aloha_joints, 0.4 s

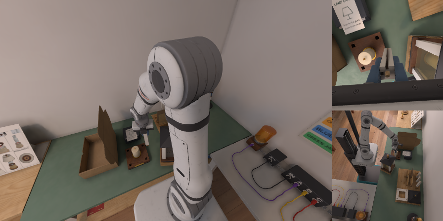R joints -14 9 134 -8 30 34, 435 74 229, 15 -3 -99, -24 -97 0, 22. Torso joints 481. Base. Camera 0 117 799, 68 -29 -67, -39 -92 0
[-0.236, 0.150, 2.340, -0.137, 0.519, 0.591, 0.20, 0.481, 0.000, 0.000, 0.000]

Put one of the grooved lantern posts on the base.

[-0.353, 0.172, 2.499, -0.159, 0.336, 0.514, 0.00, 0.481, 0.000, 0.000, 0.000]
